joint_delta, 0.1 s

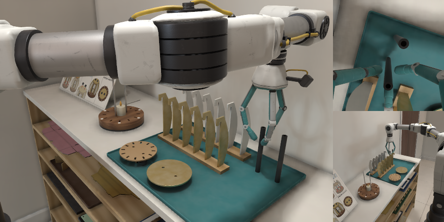R joints 99 48 -97 60 -85 89 19, 660 -369 109, 0 0 -100, -99 14 0, 23, tips 0 -19 199, 16 9 198, -15 9 198. Torso joints 341. Base. Camera 59 -779 478, 54 75 -39, 81 -58 -1

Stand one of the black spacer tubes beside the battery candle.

R467501498501494466500496t500501500i500500500m500500500 B500500500
